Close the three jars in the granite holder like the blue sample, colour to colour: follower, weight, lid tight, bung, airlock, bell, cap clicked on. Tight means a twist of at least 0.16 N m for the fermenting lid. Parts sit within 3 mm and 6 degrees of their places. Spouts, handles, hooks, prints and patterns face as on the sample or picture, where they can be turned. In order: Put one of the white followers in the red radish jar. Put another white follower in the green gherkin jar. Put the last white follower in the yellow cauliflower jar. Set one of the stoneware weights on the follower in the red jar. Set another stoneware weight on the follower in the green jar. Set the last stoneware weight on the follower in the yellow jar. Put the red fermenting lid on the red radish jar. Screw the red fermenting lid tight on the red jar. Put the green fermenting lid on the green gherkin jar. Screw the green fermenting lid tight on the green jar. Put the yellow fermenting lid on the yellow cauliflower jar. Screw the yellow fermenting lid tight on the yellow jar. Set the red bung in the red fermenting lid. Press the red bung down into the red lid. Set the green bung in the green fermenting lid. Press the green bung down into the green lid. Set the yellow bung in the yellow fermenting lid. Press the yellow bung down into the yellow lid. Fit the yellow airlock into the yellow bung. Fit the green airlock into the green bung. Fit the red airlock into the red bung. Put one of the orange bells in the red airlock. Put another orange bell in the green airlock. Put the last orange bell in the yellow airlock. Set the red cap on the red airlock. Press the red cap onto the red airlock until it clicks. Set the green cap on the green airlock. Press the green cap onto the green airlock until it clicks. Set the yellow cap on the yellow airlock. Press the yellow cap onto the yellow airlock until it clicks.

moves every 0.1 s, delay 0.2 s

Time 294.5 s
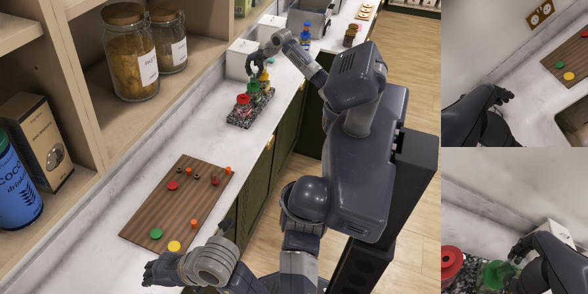C543 R537714603500600500429500570026t515526624i524567626m507568625r490543556l478542551e611698543 L474696347500600500590500456096t515512623i521394624m504394625r487393622l472396602e537705310

hold
hold
R501504500t502521494i498488496m499490496
R501508500t503527491i497485495m499487495
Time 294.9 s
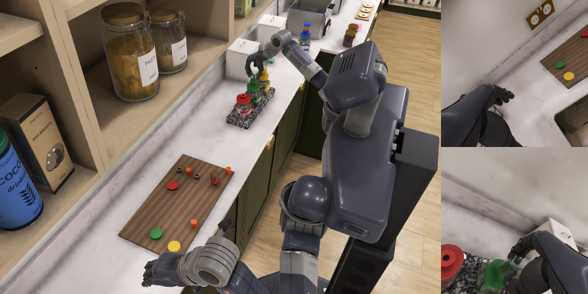C543 R537715603500600500429500570026t515526624i524567626m507568625r490543556l478542551e611699543 L474696347500600500590500456096t515512623i521394624m504394625r487393622l472396602e537705310

R501512499t503528491
R501514499
R502519499
R501522500
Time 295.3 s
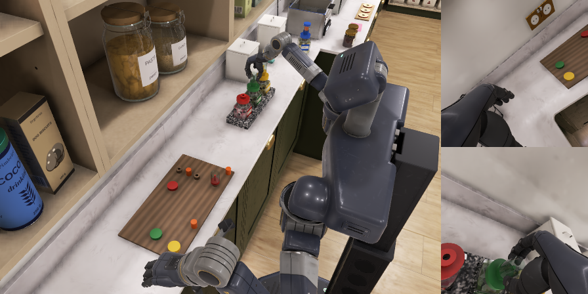C543 R537717603499600501429498570025t515526624i523566625m506566624r490543556l478542551e612701543 L474696346500600500590500456096t515512623i521394624m504394625r487393622l472396602e537705310

R501522501
hold
hold
hold
